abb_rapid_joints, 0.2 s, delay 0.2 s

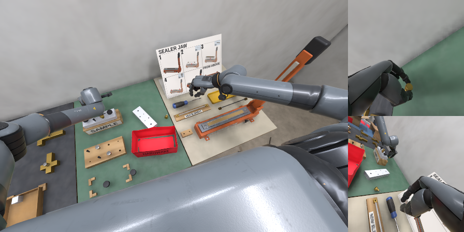R joints 10 81 -36 121 77 -25 -12, 507 -246 176, 14 14 -98, 67 71 20, 0, tips 17 37 124, 24 56 125, 6 44 75, -13 40 67. L joints 59 42 -98 62 33 -57 97, 677 332 46, -7 26 -96, -85 -52 -8, 7, tips 17 -29 123, 25 -62 125, 6 -44 68, -13 -41 61. Torso joints 801. Base. Camera 114 -19 718, 47 -14 -87, -28 -96 0
T_ROB_R: MoveAbsJ [10.2,80.7,-36.3,121.3,76.7,-24.9,-11.7], vmax, fine, tool0;
T_ROB_R: g_MoveTo 0.0;
T_ROB_R: Set_thumb [17.1,36.6,123.9];
T_ROB_R: Set_index [24.3,56.4,125.3];
T_ROB_R: Set_middle [5.6,43.8,74.9];
T_ROB_R: Set_ring [-13.1,40.1,66.6];
T_ROB_L: MoveAbsJ [58.7,41.6,-98.1,62.2,33.5,-57.5,97.2], vmax, fine, tool0;
T_ROB_L: g_MoveTo 7.0;
T_ROB_L: Set_thumb [16.6,-29.2,123.0];
T_ROB_L: Set_index [24.8,-61.6,124.7];
T_ROB_L: Set_middle [5.6,-43.8,68.0];
T_ROB_L: Set_ring [-13.3,-40.5,61.0];
Set_torso [800.8];
Set_base [0.0,0.0,0.0];

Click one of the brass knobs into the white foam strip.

T_ROB_R: MoveAbsJ [10.2,80.8,-36.2,121.4,76.7,-24.9,-11.7], vmax, fine, tool0;
T_ROB_R: Set_thumb [17.2,36.7,123.8];
T_ROB_R: Set_index [24.4,56.3,125.3];
T_ROB_R: Set_middle [5.6,43.9,75.0];
T_ROB_R: Set_ring [-13.1,40.1,66.7];
T_ROB_L: MoveAbsJ [62.3,56.6,-92.9,86.6,36.2,-60.4,97.9], vmax, fine, tool0;
T_ROB_L: g_MoveTo 0.0;
T_ROB_L: Set_thumb [17.6,-36.7,121.7];
T_ROB_L: Set_index [24.3,-54.9,122.6];
T_ROB_L: Set_middle [5.6,-44.3,65.3];
T_ROB_L: Set_ring [-13.3,-41.7,59.3];
